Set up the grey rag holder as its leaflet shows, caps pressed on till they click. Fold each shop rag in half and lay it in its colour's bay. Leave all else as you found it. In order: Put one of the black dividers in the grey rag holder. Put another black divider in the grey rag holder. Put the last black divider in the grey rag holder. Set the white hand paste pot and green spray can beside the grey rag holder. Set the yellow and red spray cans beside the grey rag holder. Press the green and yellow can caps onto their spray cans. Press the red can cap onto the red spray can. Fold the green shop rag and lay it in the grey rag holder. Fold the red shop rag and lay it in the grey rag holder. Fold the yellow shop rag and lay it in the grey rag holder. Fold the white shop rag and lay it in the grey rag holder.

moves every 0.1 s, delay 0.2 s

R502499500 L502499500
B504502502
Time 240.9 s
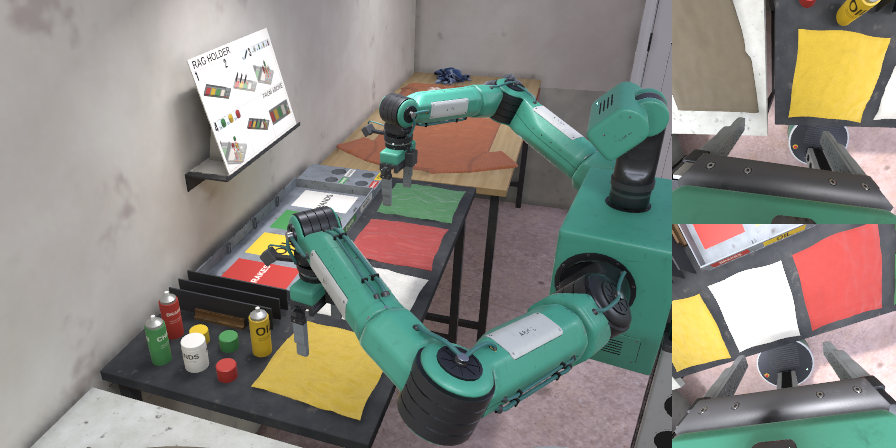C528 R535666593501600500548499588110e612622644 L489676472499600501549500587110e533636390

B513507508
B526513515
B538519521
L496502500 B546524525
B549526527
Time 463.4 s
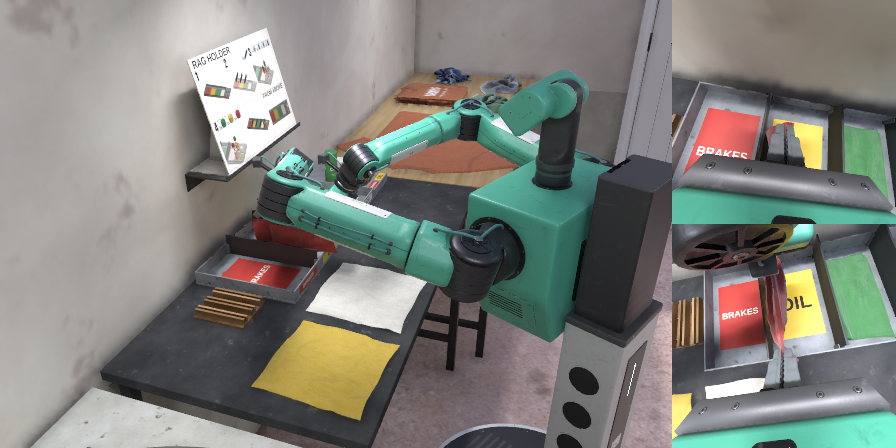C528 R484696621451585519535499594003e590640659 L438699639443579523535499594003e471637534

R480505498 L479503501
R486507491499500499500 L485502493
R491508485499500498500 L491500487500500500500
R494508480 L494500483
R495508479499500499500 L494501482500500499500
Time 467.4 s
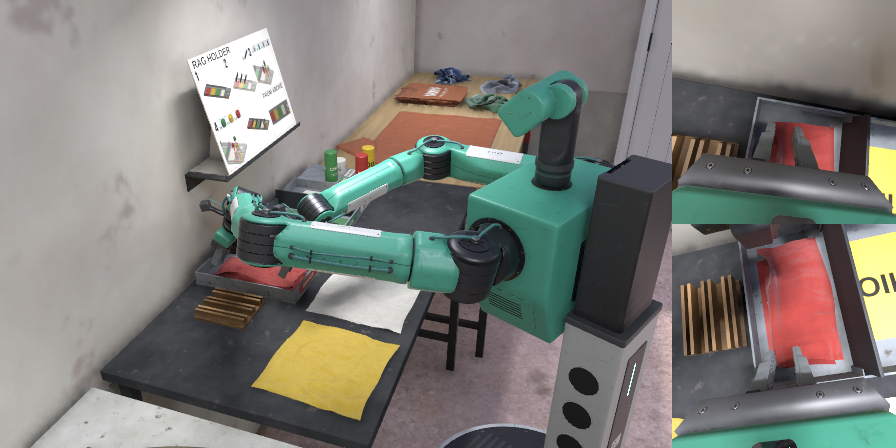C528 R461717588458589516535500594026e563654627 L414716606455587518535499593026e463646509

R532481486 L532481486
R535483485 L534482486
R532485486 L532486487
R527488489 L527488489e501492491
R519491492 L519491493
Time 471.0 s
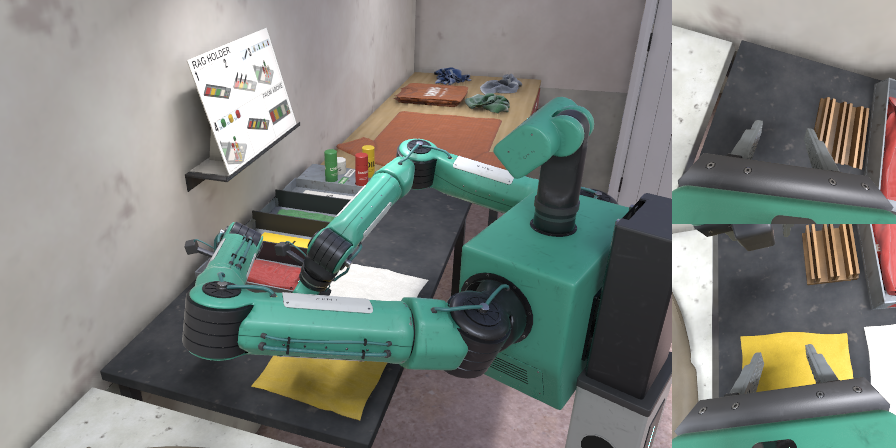C528 R472705517457589512527500596062e547641586 L424704531453587515528499596062e455637432

R543507483500505500500 L545506491500505500500e501498495
R543507483500504500500 L545506490500504500500e500501495
R543507483500504500500 L545506490500504500500e500502498
R542507483500505500500 L545507491500504500500e499502500
R540510484500505500500 L542510492500504500500e499503505
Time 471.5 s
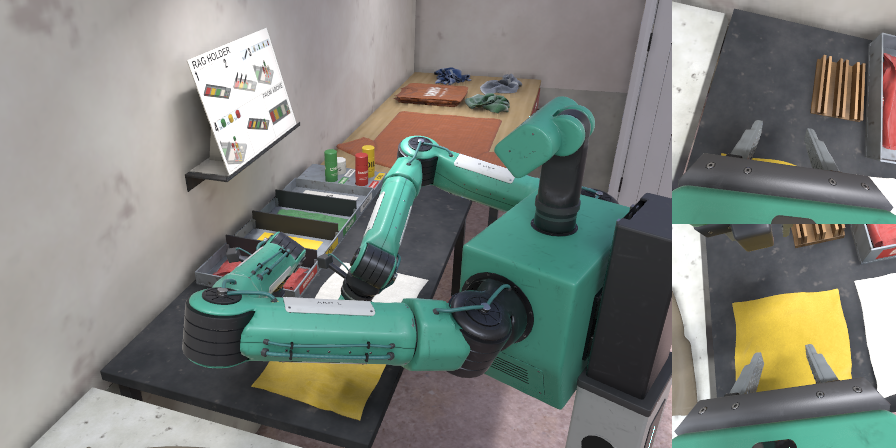C528 R494709509457589516535500594062e547639586 L447708527453586519536499593062e456637428

R534515486501503499500 L536515493499504500500
R523520491500502499500 L524520495
R513524495 L513524497500501500500
R506525498500501500500 L505525499
R502522499 L502522500
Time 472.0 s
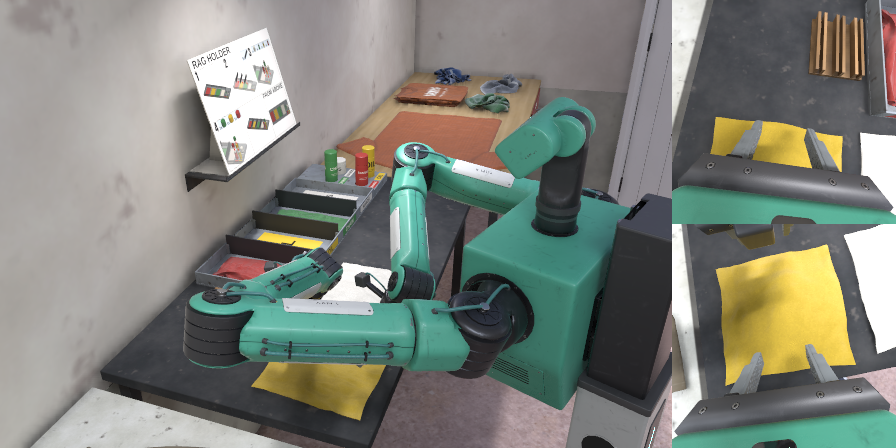C528 R511717503459589519541500591062e544642581 L465716524454586521541499591062e455640430

R501520500 L501519500e498508505
R501517500 L501517500e498506504
R501512500 L501511500
R501506500 L502506500
R501504500 L502503500
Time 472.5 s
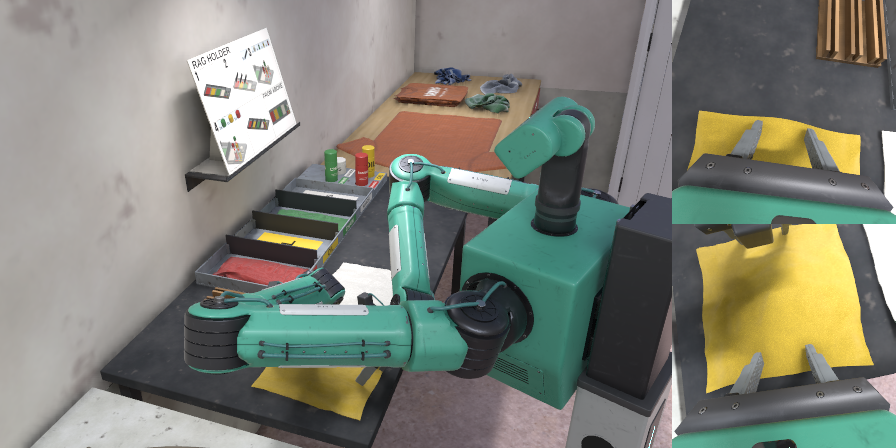C528 R512728502459589519541499591062e542648579 L465727524455586522541499591062e454645433

R501503500 L501503500
hold
L501501499
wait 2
R501501500500500500497 L501501500500500500497
hold
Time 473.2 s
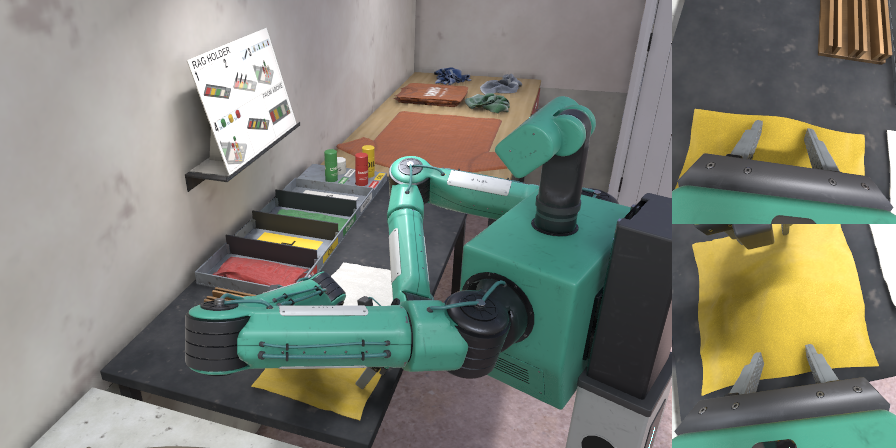C528 R512730502458589519541499591062e542649578 L465729524454586522541499591062e454647434

R501501500500500500497
L501501500499500499497
R501501501500500500497
L501501500500500500497
R501501500500500500497
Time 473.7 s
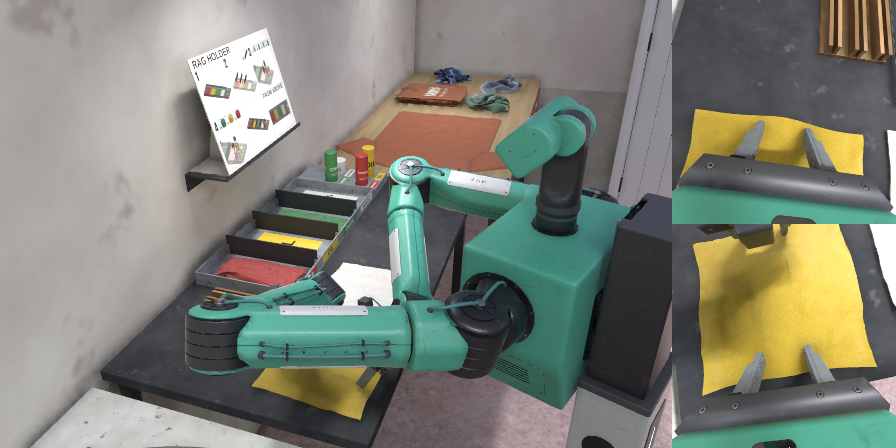C528 R512730502458589520541499591054e542649578 L465729524455586522541499591056e454647434

L501501499500500500497
R501501501500500499497
L501501499500500500497
R501501500500500500497
L501501500499500499497
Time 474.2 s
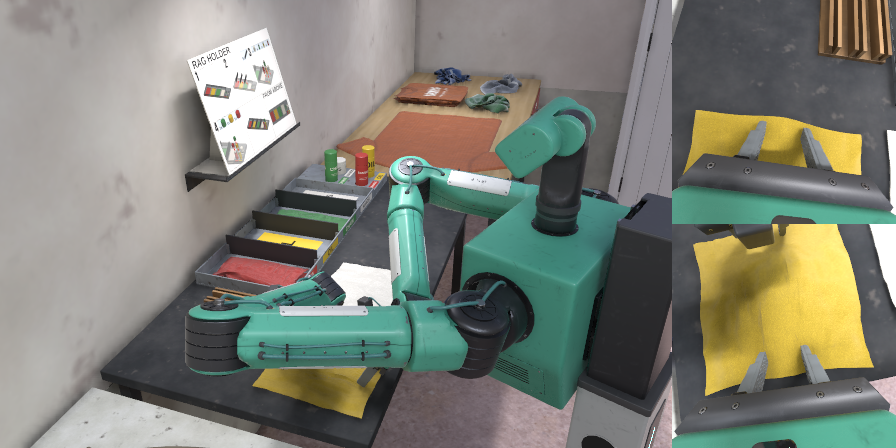C528 R512730502459589520541499591049e542649578 L465729524454586522541499591048e454647434

R502501501500500500497
L501501500500500500497
R501501500500500500497
L501501499500500500497
R501501500500500500497
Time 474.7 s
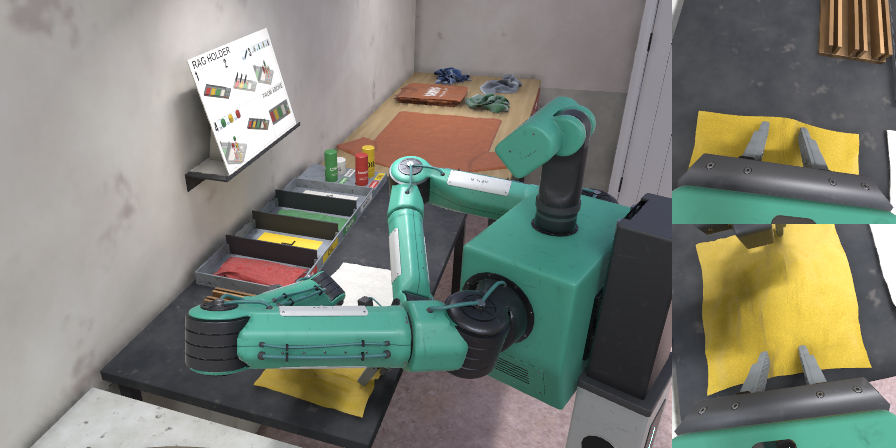C528 R512730502458589519541499591041e542649578 L465729524455586522542499591043e454647434

L501501500500500500497
R501501500500500499497
L501501500500500500497
R501501501500500500497
L501501500499500500497
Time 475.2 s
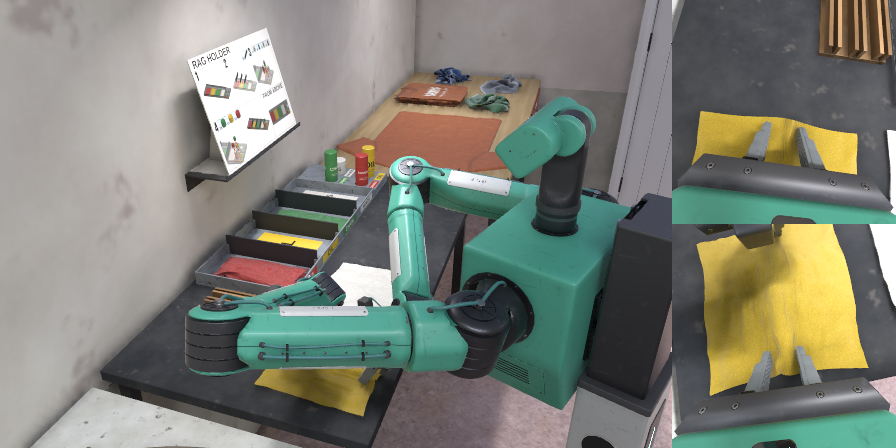C528 R512730502459589520541499591035e542649578 L465729524454586522542499591035e454647434

R502501501500500500497
L501501500500500499497
R501501500500500500497
L501501499500500500497
R501501500500500500497
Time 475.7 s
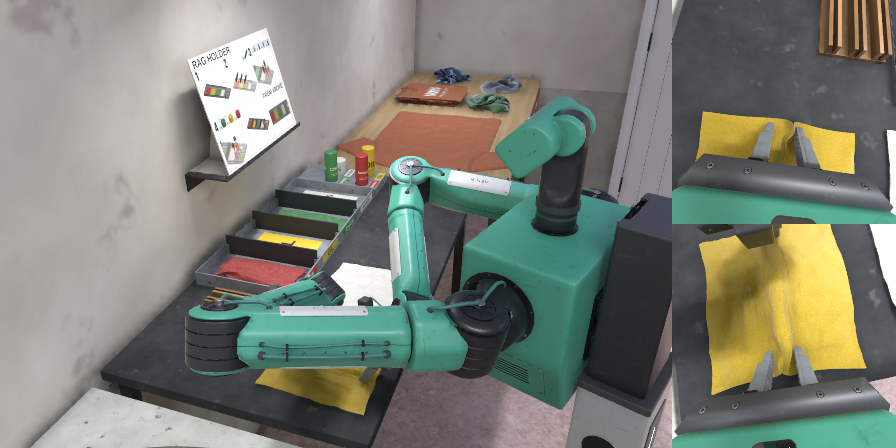C528 R512730503458589519541499591027e542649578 L465729524455586522542498591029e454647434

L501501500500500500497
R501501500500500499497
L501501500499500500497
R501501500500500500497
L501501500500500500497
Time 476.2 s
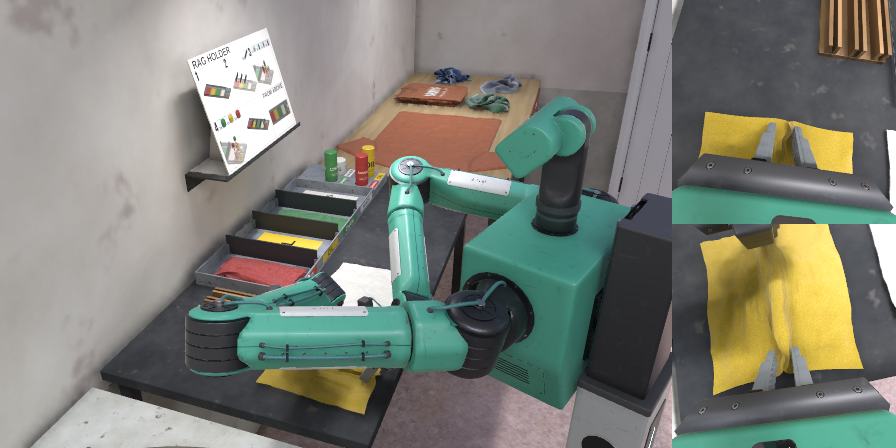C528 R512730502459589520541499591022e542649578 L465729524455586522542498591021e454647434

R501501501500500500497
L501501499500500500497
R502501500500500500497
L501501500500500500497
R501501500500500500497
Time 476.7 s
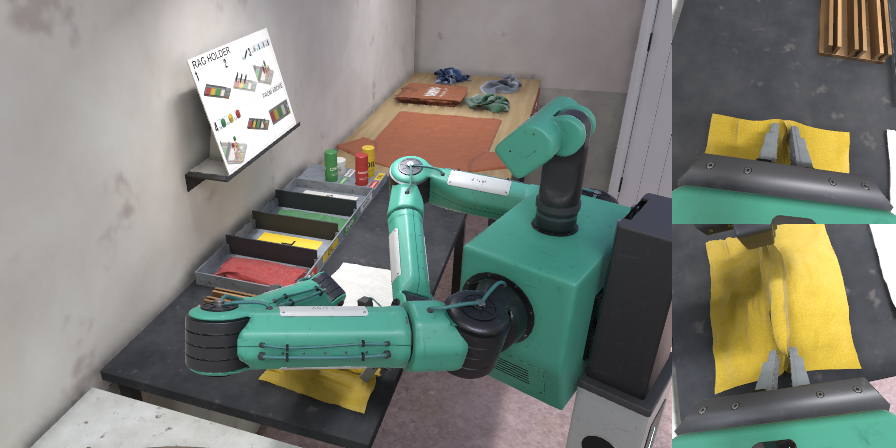C528 R512730502458589520541499591014e542649578 L465729524454586522542499591016e454647434

L500501499499500500497
R501501500500500499497
L501501500500500500497
R501501500499500500497
L500501500500500500497
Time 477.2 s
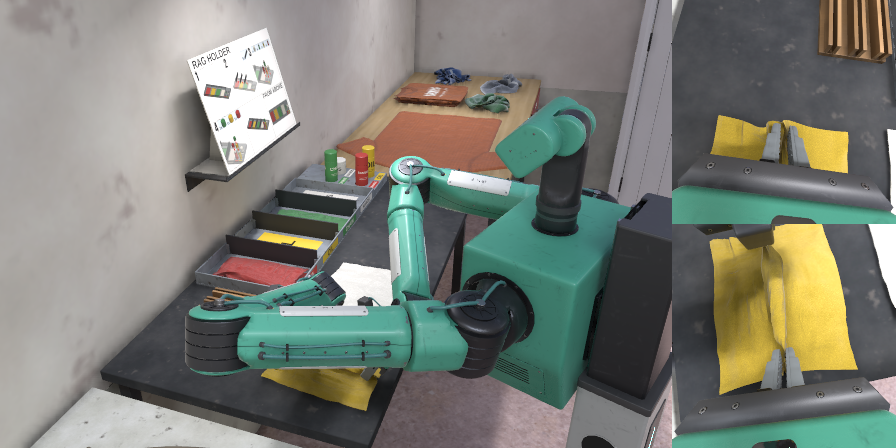C528 R512730503459589520541499591008e542649578 L465729524454586522542499591007e454647434

hold
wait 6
R502500500
R502498500500499500500 L500498499
R502495500 L501495499
R502488500 L501489500500499500500
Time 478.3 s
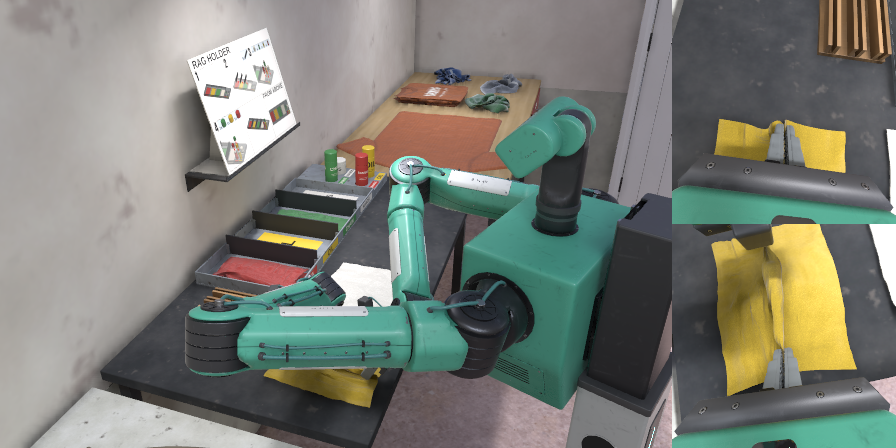C528 R512730503458589519541500591004e542649579 L465729524455586522542499591003e454647434

R502483500500499500500 L501482500e502489499
R502478500 L501477500500498500500
R503474500500498500500 L502474500
R502472500 L502473500500498500500
R502473501500498500500 L501472499
